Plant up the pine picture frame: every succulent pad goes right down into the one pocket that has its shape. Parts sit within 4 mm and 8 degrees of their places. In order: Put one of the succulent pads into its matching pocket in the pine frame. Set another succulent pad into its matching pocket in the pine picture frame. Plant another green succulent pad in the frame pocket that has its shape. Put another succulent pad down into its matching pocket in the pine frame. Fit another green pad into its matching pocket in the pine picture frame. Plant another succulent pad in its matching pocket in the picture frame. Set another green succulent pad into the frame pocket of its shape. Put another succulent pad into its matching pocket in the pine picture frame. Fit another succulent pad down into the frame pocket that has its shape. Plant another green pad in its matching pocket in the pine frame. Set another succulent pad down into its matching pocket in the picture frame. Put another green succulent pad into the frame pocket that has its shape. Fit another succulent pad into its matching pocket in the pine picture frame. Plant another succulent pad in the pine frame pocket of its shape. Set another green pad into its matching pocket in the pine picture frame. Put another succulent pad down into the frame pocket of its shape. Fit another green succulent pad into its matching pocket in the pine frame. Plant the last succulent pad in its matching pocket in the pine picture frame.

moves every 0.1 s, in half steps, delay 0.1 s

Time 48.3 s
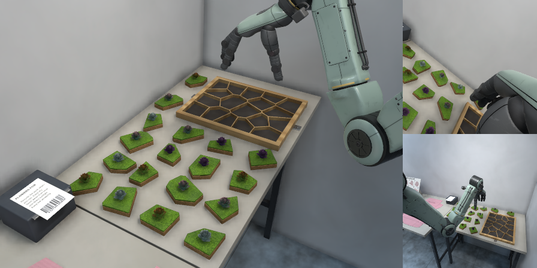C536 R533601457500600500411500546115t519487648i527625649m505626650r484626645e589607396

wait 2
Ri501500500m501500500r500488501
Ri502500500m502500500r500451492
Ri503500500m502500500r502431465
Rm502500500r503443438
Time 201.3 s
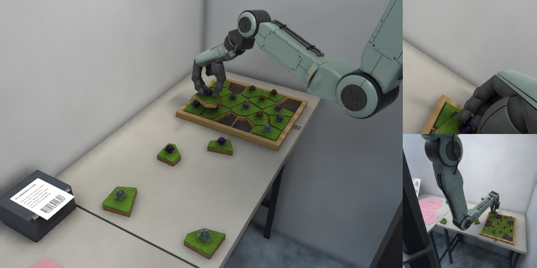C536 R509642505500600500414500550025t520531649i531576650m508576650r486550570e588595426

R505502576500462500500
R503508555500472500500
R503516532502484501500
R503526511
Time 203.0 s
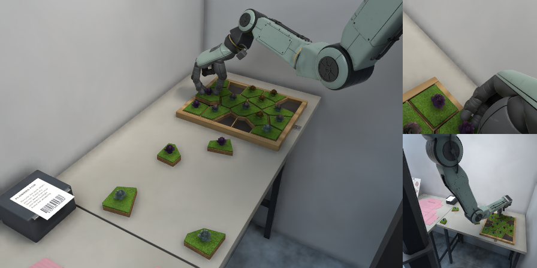C536 R509652519500600500404500528025t520531649i531576650m508576650r486550570e582590441

R500510500
R500510500
R500510500
R500510500
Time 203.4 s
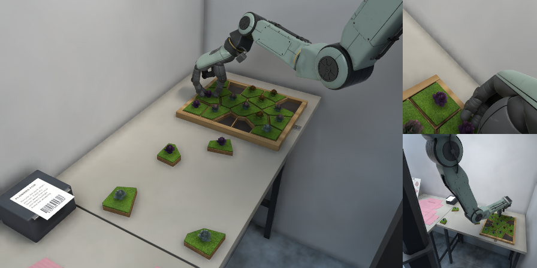C536 R509655519500600500404500528025t520531649i531576650m508576650r486550570e582590441

R500508500
R500504500
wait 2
Rt500504499i500499500m500497499
Rt500501500m500499500
Rt500499500i500501500m500501500
hold
Rt500499500i500501500m500501500
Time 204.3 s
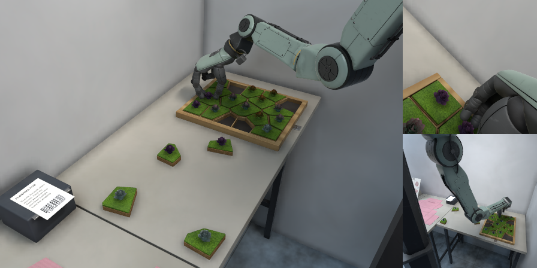C536 R509656519500600500404500528028t520530649i531577650m508577650r486550570e582590441

R500502500t500499500i500501500m500501500
Rt500496500i500504500m500504500
Rt500493500i500509500m500509500r500499504
Rt500492500i500507500r500499506
Ri500505500r501499507
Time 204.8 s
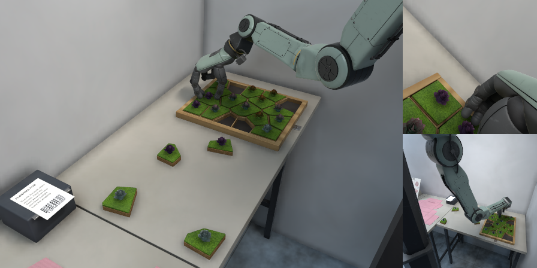C536 R509656519500600500404500528041t520524649i531584650m508585650r486549573e582590441

Rt500496500i499503500r501499505
Rt500498500m500501500r500499504
R500498500t500499500
R500488500t500503500i500500499
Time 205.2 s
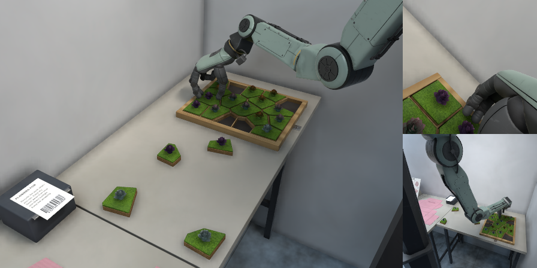C536 R509656519500600500404500528046t520521649i530587650m508586650r486548579e582590441

R500476500i500499500m500499500
R501464498t500501500i501500500
R497458495t500503500i500499500
R492464483t500504500m500499500
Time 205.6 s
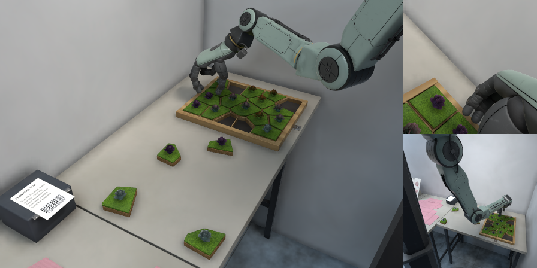C536 R509649518500600500404500528043t520524649i531586650m508585650r486548579e582591440

R487476467t500501500i500501500m500501500
R478488441498498499500t500501500i500500501
R468496418500496500500m500501500
R462500401500496500500i500499500
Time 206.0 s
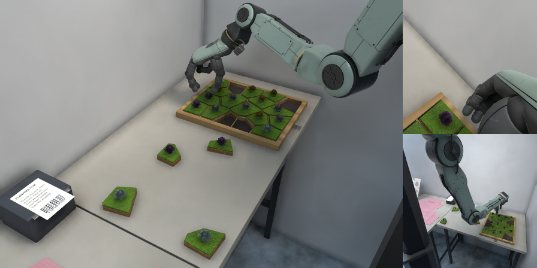C536 R504645506500600500404500526041t520526649i530586651m508586650r486548579e584593432

R459500392500496500500
R456502387498496499500
R457502385498496499500
R456500387499496502500
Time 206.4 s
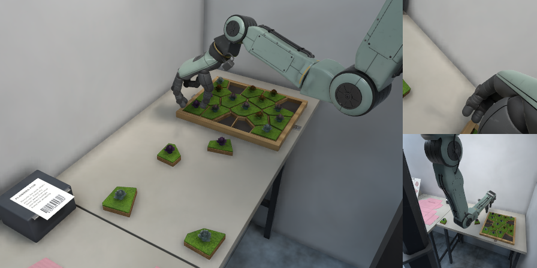C536 R493645478501600501403500523040t520526649i530585650m508586650r486548579e587596420

R456500387499496502500
R459504390498496499500
R462508401498496501500
R469514420498496501500
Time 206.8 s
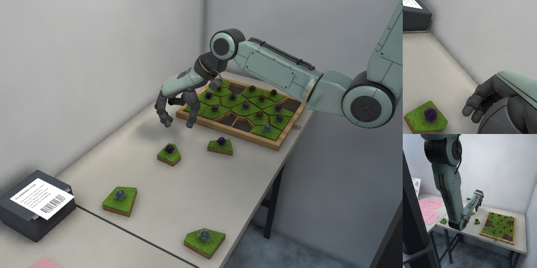C536 R485646457500600501402500521040t520526649i531585650m508586650r486548579e590597414

R479514444
R488512469
R496508486
R499504496
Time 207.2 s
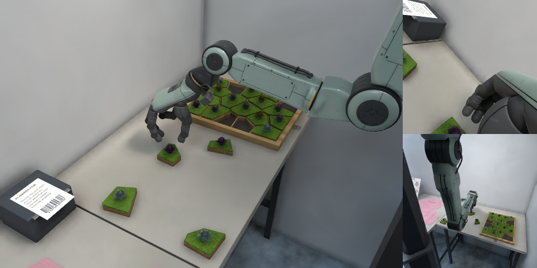C536 R482649449500600500402500520040t520526649i531585650m508586650r486548579e591597412

hold
hold
R498508501
R498520501
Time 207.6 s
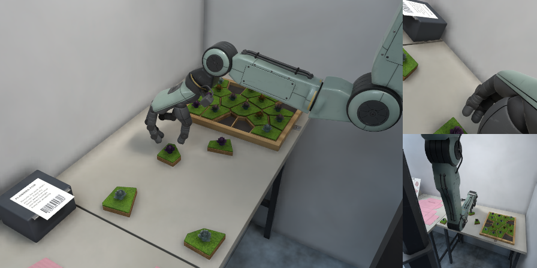C536 R482650449500600500402500520040t520526649i531586650m508586650r486548579e591597412

R499530502
R499534502
R500530500
R500520500
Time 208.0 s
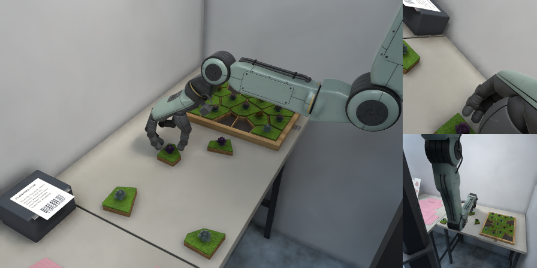C536 R482656449500600500402500520040t520526649i531586650m508586650r486548579e590597412

R500510500
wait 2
Rt500501500i500498500m500498500
Rt500505500i500495500m500494500
Ri500495500
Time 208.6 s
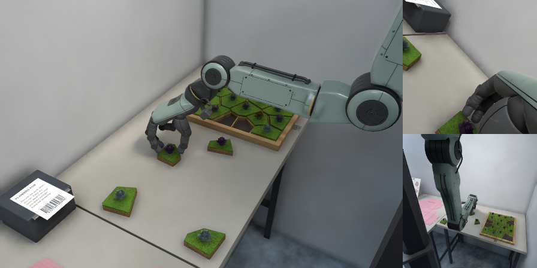C536 R482658449500600500402500520038t520527649i531584650m508585650r486548579e590597412

Rt500504500i500495500m500494500
Rt499504500i500495500m500494500
Rt499504500i500495500m500494500
Rt500501500i500499500m500499500
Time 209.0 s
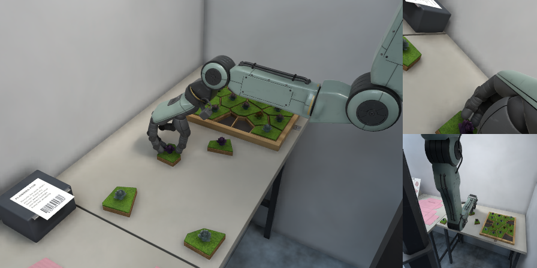C536 R482658449500600500402500520027t519532649i531578650m508577650r486548579e590597412

Rt501505499i500498499m500498499r500500499
Rt501507498m500498498r500500496
R500492500m500497498
R500480500t501507498i499495499m500496498r500500496
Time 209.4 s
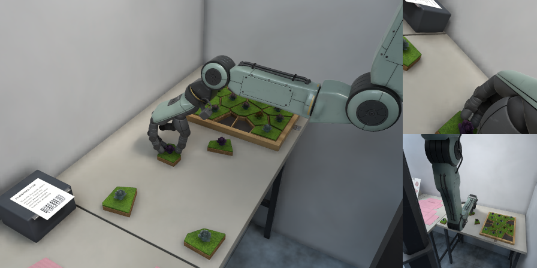C536 R482657449500600500402500520025t520533648i531578650m508577650r486548576e590597412

R500466500r500500497
R502456501m500496499r500501497
R512450508500498500500r500501497
R525452516
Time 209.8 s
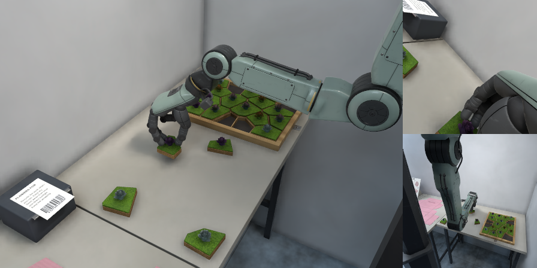C536 R484647450500600500402500519025t520532648i531577650m508576650r486549572e591597412

R544462528500498500500t501507499r500501498
R565476542
R581490551501498498500r500501498
R592498556501496498500
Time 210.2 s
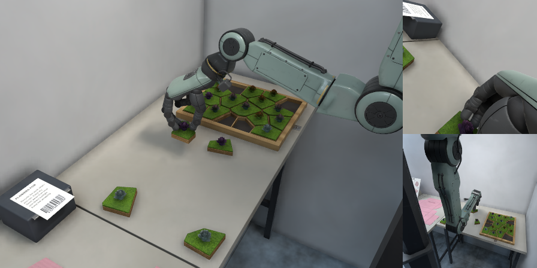C536 R496642458500600500402500518025t520532649i531577650m508576650r486550570e597598410

R597500562500496500500
R597500562500496500500
R595500561501496498500
R595502559
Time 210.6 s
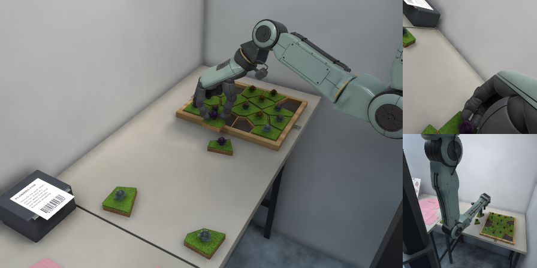C536 R517642471499600500401499515025t520532649i531577650m508576650r486550569e602598406

R584502554501498498500
R572502546501496498500
R553508534
R531518522
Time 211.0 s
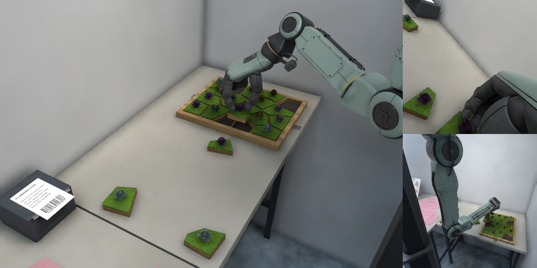C536 R533643481499600500401499513025t520532649i531577650m508576650r486550569e602598406

R514526510
R505530506
R501528502
R500520500501500498500
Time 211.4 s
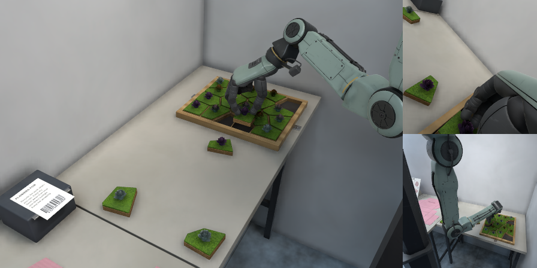C536 R535649483499600500401499513025t520532649i531577650m508576650r486550569e602598406

hold
R500502500
hold
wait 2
R499502502500504500500
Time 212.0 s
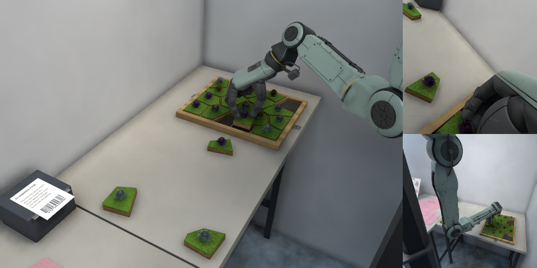C536 R535650483500600500401500513025t520532649i531577650m508576650r486550569e602598406

R498504501500508500500
R498506499
R500510500
R500512500
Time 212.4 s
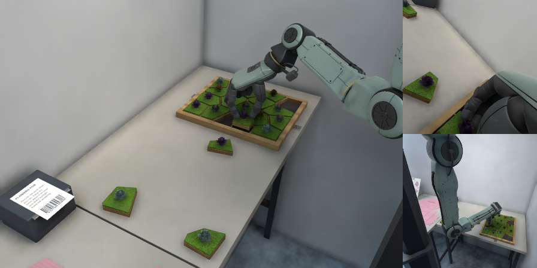C536 R535651483500600500401500516025t520532649i531577650m508576650r486550569e602598405

R500510500
R500510500
R500512500
R500512500
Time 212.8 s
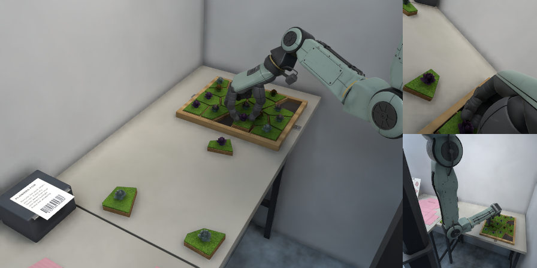C536 R535654483500600500401500516025t520532649i531577650m508576650r486550569e602598405

R500510500
R500508500
hold
hold
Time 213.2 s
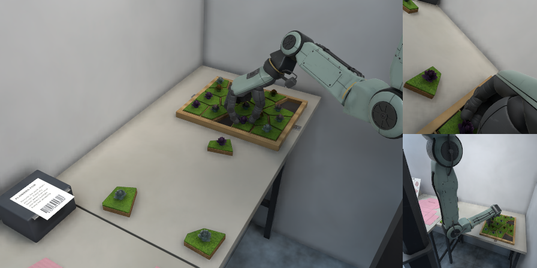C536 R535656483500600500401500516025t520532649i531577650m508576650r486550569e602598405

Rt501506499i500497499m500498500
Rt500502500i500499500m500499500
Rt500499500i500501500m500500499
Rm500501500
Rt500499500i500501500m500501500
Rt500499500i500501500m500501500
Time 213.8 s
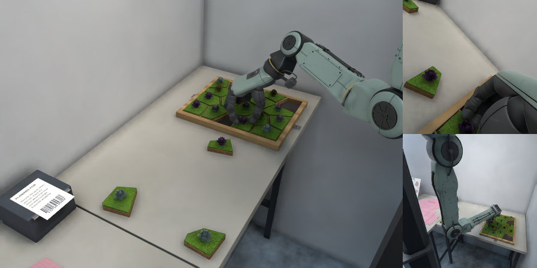C536 R535656483500600500401500516029t520530649i531579650m508578650r486550569e602598405

Rt500497500i500503500m500503500
Rt500493500i500507500m500508500r500499503
Rt500493500r500499506
Rt500496500r500499507
Rt500501500i500502500r500499506
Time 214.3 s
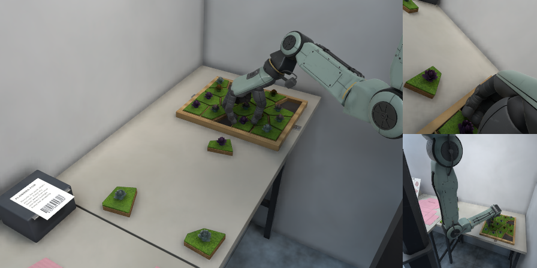C536 R535656483500600500401500516042t519524649i531585650m508585650r486549575e602598405

R500492500t500503500r500499504
R500480500r500500503
R500466500
R499458498
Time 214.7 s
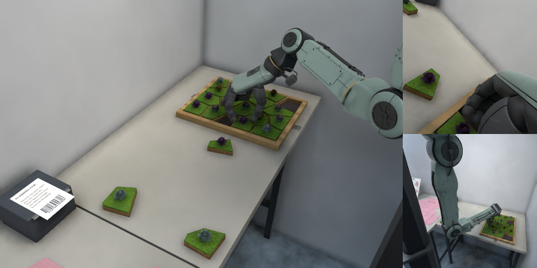C536 R535652483500600500401500516040t520526649i531586650m508586650r486549579e602598405

R493462490500496500500
R485472479500492500500
R472484461500484500500
R460496444498478499500
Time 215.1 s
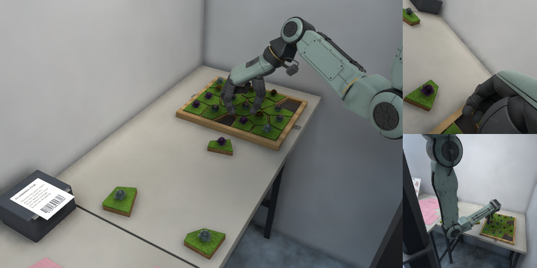C536 R532645478500600501400500510040t520527649i531586650m508586650r486549580e603598405

R453504434498474499500
R450508429499472502500
R457512435499474502500
R465514448498480501500
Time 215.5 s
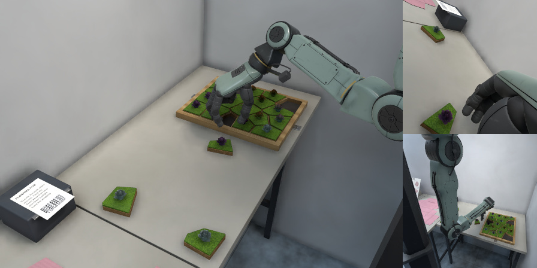C536 R521647463501600501401501490040t520527649i531586650m508586650r486549580e604598404

R478512469498488501500
R489508486499494502500
R495504496
hold
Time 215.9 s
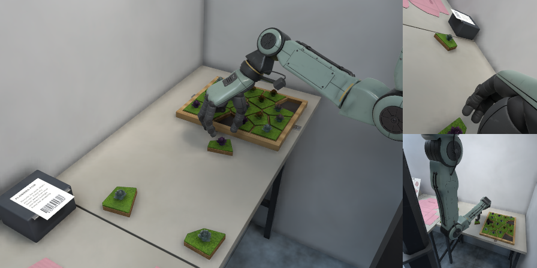C536 R518649459500600500401500484040t520527649i531586650m508586650r486549580e604598405

R500500500
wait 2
R500508500
R500520500
R500530500
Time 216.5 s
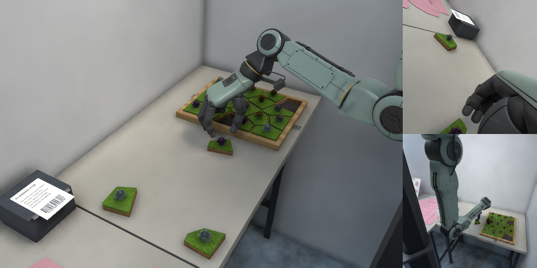C536 R518650459500600500401500484040t520527649i531586650m508586650r486549580e604598404

R500536500
R500532500
R500522500
R500510500
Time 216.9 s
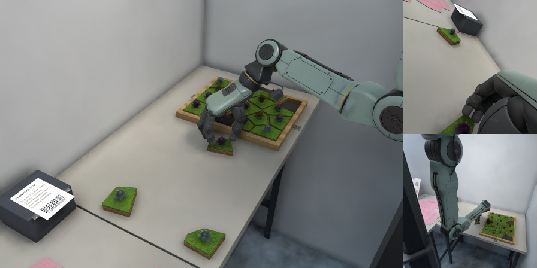C536 R518657459500600500401500484040t520527649i531586650m508586650r486549580e604598404

hold
hold
Rt500502500i500498500m500498500
Rt500505500i500495500m500495500
Rt500505500i500495500m500495500
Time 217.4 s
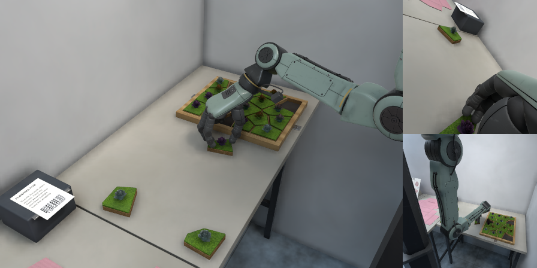C536 R518658459500600500401500484036t520529649i531584650m508583650r486549580e604598404

Rt500505500i500494500m500495500
Rt500504500i500494500m500495500
Rt500504500i500494500m500495500
Rt500502499i499499499m500499499
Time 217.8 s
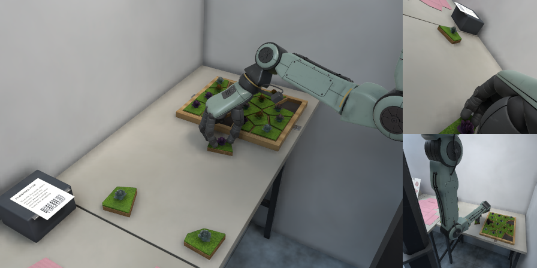C536 R518658459500600500401500484026t520532649i531578651m508578650r486549580e604598404

Rt500506499i499498499m500498499r500500498
Rt500508498r500500496
R500492500i500496499m500497499
R500482500r500500497
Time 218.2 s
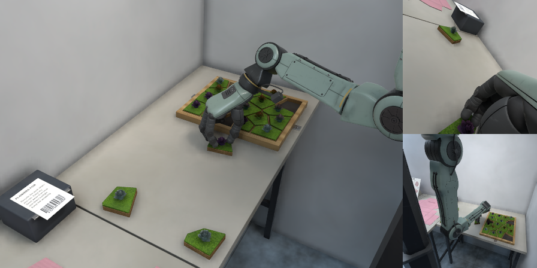C536 R518657459500600500401500484026t520534649i531579650m508578650r486549576e604598404

R500468500r500500497
R502456501r500500497
R501450504500508500500r500501497
R502452509500518500500r500501497
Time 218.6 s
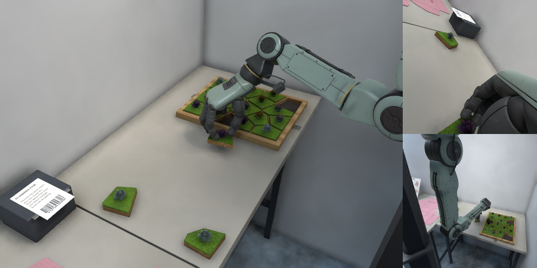C536 R518648459500600500401500486025t520534649i531578650m508578650r486549572e604598404

R503462518498534499500
R503476524498552499500r500501498
R504488528500560500500
R506496531502562499500
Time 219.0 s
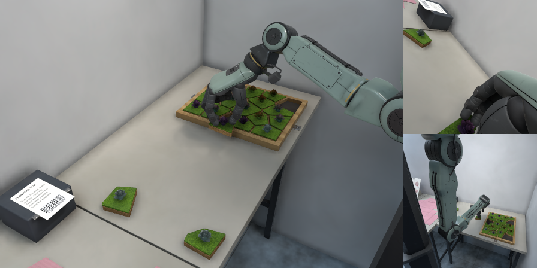C536 R519642465500600499404500527025t520534649i531578650m508578650r486551569e607597401

R506500531502562499500
R504500528502560501500
R504500528502560501500
R506500529502560501500
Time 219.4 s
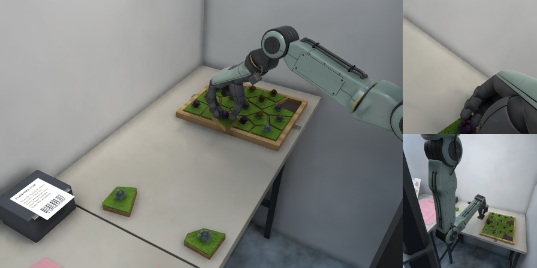C536 R520642471500600500423500563025t520534649i531578650m508578650r486551569e610597399

R506500529500560500500
R504500530501560498500
R503500532502562499500
R505502533502564499500
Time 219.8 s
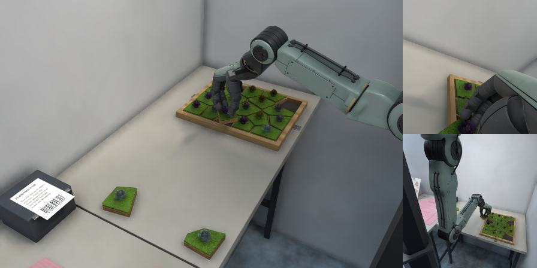C536 R521642478500600500460500592025t520534649i531578650m508578650r486551569e608597403

R505502533501568498500
R506500535501574498500
R506500535501574498500
R503500532501566498500
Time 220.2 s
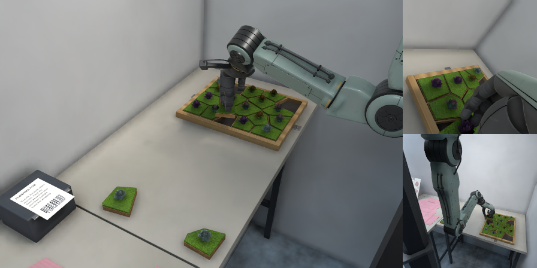C536 R523642486500600500519500598025t520534649i531578650m508578650r486551569e596598410

R503504526499550498500
R504512516498532499500
R502522507500518500500
R501530502501508498500
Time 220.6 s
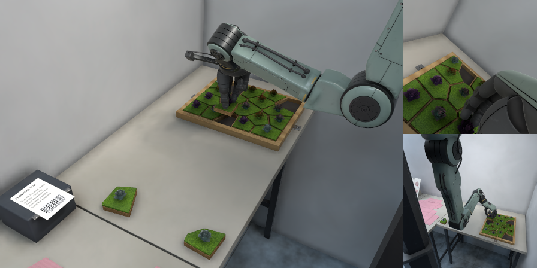C536 R523645489500600500540500592025t520534649i531578650m508578650r486551569e589597415

R499528502
R500522500
R500514500
hold
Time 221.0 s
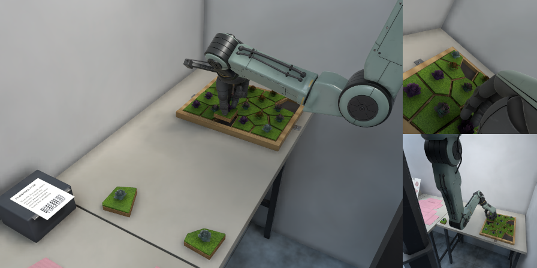C536 R523650489500600500541500591025t520534649i531578650m508578650r486551569e588597415

hold
hold
R501500498500496500500
R501502498500492500500
